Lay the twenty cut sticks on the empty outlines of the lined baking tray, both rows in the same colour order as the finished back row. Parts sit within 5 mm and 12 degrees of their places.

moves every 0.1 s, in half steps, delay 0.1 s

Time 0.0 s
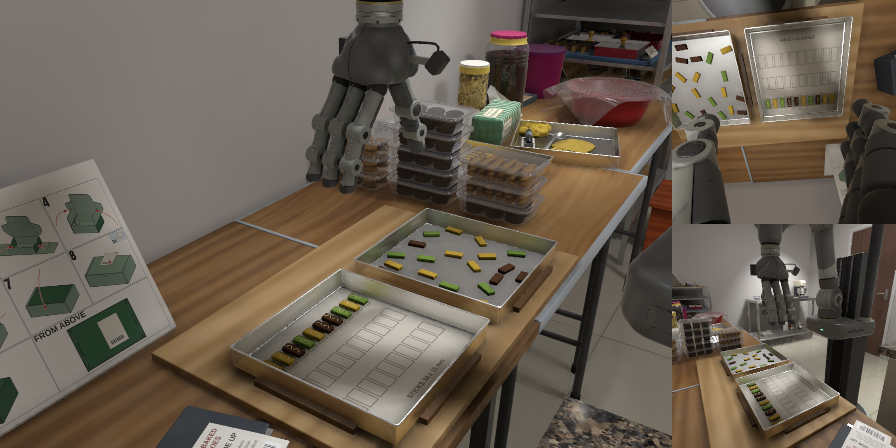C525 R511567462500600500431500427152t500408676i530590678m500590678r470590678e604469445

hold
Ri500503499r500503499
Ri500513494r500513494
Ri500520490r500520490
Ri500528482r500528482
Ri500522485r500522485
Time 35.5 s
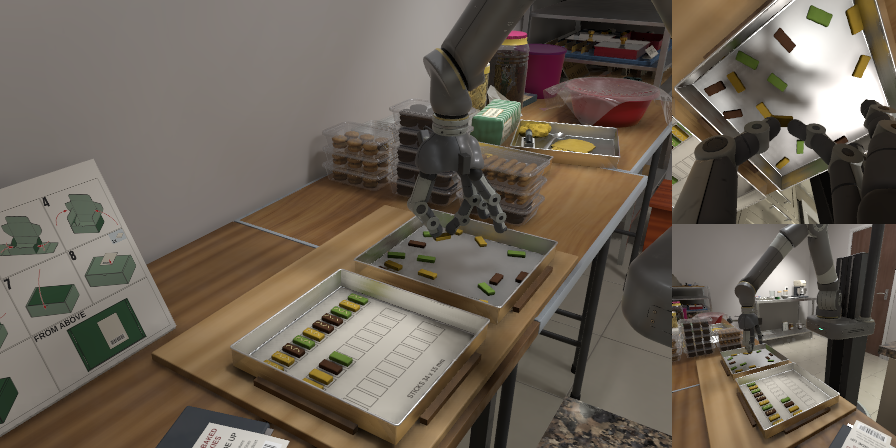C525 R544617510502600501592498540008t500483675i530598675m500514677r470596676e578481448

R427496393502406496500
R427500393502406496500
R427500393501406498500
R426500390502406501500
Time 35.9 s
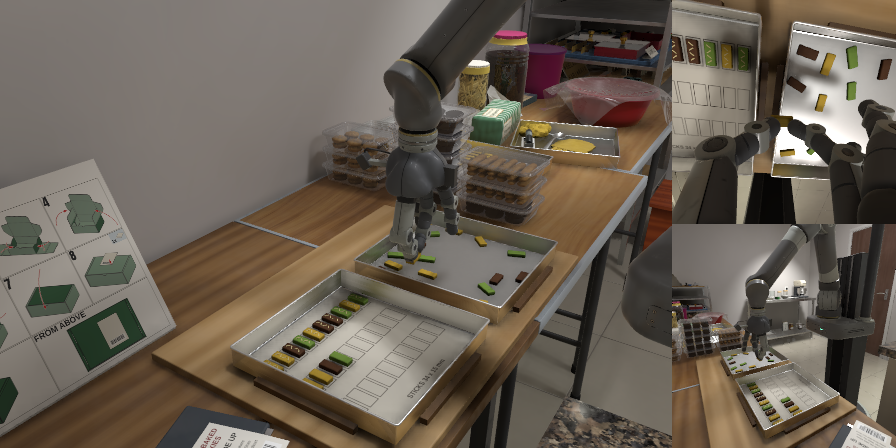C525 R528616487503600505541494591008t500483675i530596676m500514677r470594676e581478440

R428502391502406501500
R431506395502406501500
R435512401504406502500
R445528416503406503500
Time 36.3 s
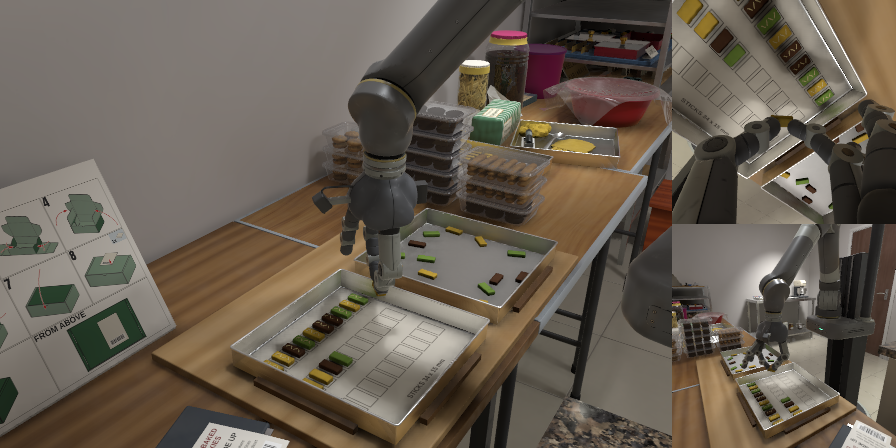C525 R512617464498600508470492595008t500483675i530596676m500514677r470594676e580479434

R458544433501410503500
R470554458501432503500
R483556475499456502500
R493544490499478502500
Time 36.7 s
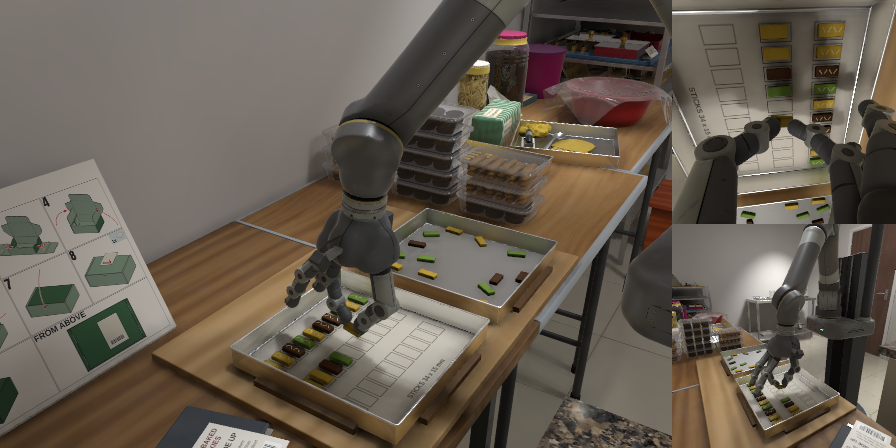C525 R503627450493600507422490562008t500483675i530596676m500514677r470594676e574483434

R500528500
R502516501
R502512501
hold
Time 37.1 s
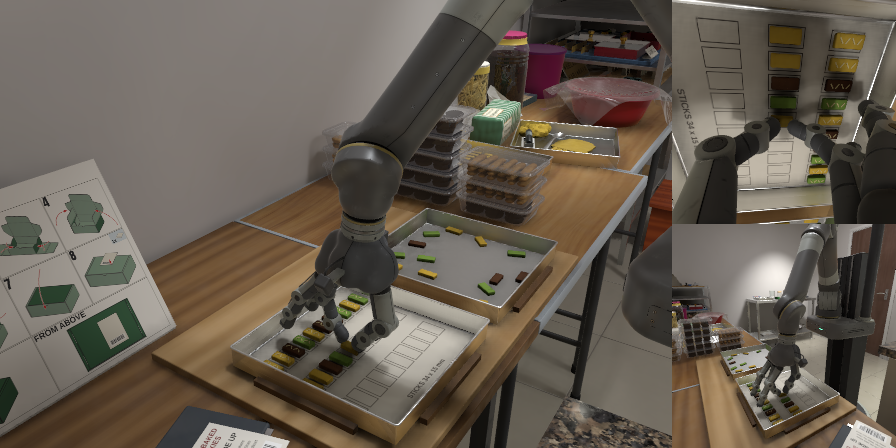C525 R503633449492599506418490557008t500483675i530596676m500514677r470594676e570486435

hold
hold
hold
R500502500r500501500
Rt500500499i500507496m500498499r500508496
